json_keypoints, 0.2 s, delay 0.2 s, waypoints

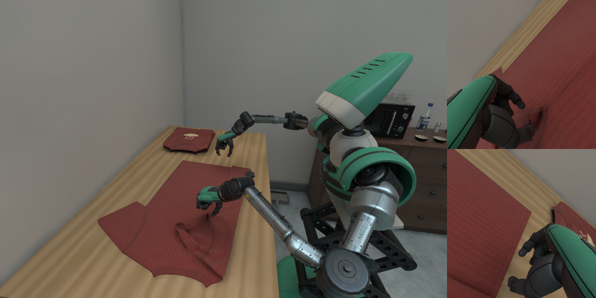R 571 -265 885, -1 0 -100, 100 -7 -1, 22, tips 15 21 125, 15 72 125, 7 44 74, -10 40 66, -21 39 60. L 574 162 860, 14 -9 -99, -88 44 -17, 17, tips 15 -25 125, 15 -69 126, 7 -43 74, -10 -40 66, -22 -38 60. Base. Camera 457 855 1434, 9 -90 -42, -99 -12 4
{"right": {"points": [571.5, -265.2, 1005.4, 549.8, -263.5, 885.5, 591.3, -266.6, 885.2], "thumb": [14.7, 21.5, 124.7], "index": [15.0, 72.5, 125.3], "middle": [6.6, 43.7, 74.1], "ring": [-9.8, 40.2, 66.2], "little": [-20.9, 38.8, 59.9]}, "left": {"points": [556.5, 172.7, 978.1, 557.7, 169.6, 856.8, 590.0, 153.5, 863.1], "thumb": [14.8, -24.6, 124.5], "index": [15.4, -69.4, 125.8], "middle": [6.5, -43.1, 74.2], "ring": [-9.7, -40.1, 66.2], "little": [-21.5, -38.5, 59.7]}, "base": [0.0, 0.0, 0.000]}

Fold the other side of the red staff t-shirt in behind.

{"right": {"points": [571.5, -265.3, 1004.7, 550.0, -263.5, 884.9, 591.0, -266.6, 884.6], "thumb": [14.9, 21.2, 124.7], "middle": [6.5, 43.7, 73.5], "ring": [-9.8, 40.3, 66.1], "little": [-20.6, 38.7, 60.0]}, "left": {"points": [563.2, 167.7, 969.1, 558.5, 167.3, 847.8, 593.2, 156.4, 852.0], "thumb": [15.0, -24.5, 124.6], "index": [15.3, -69.2, 125.8], "middle": [6.5, -43.2, 74.7], "ring": [-9.8, -40.0, 66.6], "little": [-20.9, -39.1, 59.1]}, "base": [0.2, 0.0, 0.000]}
